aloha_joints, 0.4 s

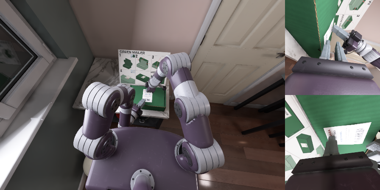R joints -21 61 2 94 -129 -13 60, 505 22 883, 17 26 -95, -98 0 -17, 0. L joints -18 44 85 73 -8 -102 -89, 392 46 897, 88 -44 -18, 19 -1 98, 19. Torso joints 791. Base. Camera 8 6 1651, 50 6 -86, 12 -99 0
[-0.318, 0.768, 1.487, 1.274, -0.143, -1.777, -1.553, 0.21, -0.363, 1.072, 0.030, 1.635, -2.250, -0.235, 1.054, 0.00, 0.791, 0.000, 0.000, 0.000]

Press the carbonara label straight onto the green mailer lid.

[0.351, 0.543, 1.380, 1.465, -0.996, -1.424, -1.686, 0.36, -0.395, 0.887, 0.254, 1.685, -1.873, -0.186, 0.692, 0.00, 0.791, 0.000, 0.000, 0.000]
